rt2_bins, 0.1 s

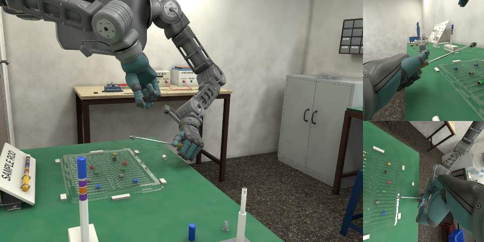R 541 8 175, 37 18 -91, -78 59 -20, 12, tips 17 28 106, 17 66 107, 6 44 74, -10 40 66. L 531 96 11, 29 -55 -78, -95 -5 -31, 0, tips 64 -96 80, 23 -47 56, 5 -45 53, -12 -43 47. Base. Camera 1255 -224 328, -88 40 -23, 41 91 3

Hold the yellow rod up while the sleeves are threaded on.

0 128 128 128 128 128 128 223 128 128 128 128 128 128 128 128 128 128 128 128 121 129 131 117 130 127 255 128 128 128 128 128 128 128 128 128 128 128 128 128 128 128
